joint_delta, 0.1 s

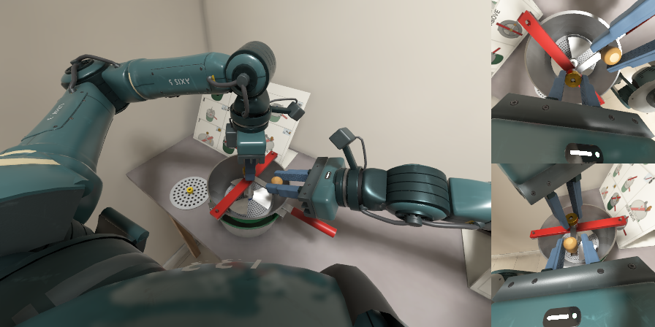R joints 96 34 -104 126 -111 17 21, 341 91 192, 7 88 -47, 100 -7 1, 31. L joints 94 48 -79 126 -81 100 -162, 348 158 191, 2 0 -100, -88 -48 -2, 28. Torso joints 431. Base. Camera 101 38 482, 63 33 -70, 47 -88 0

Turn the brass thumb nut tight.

R500500501501500501501500 L501497499497506503506515 B500500500
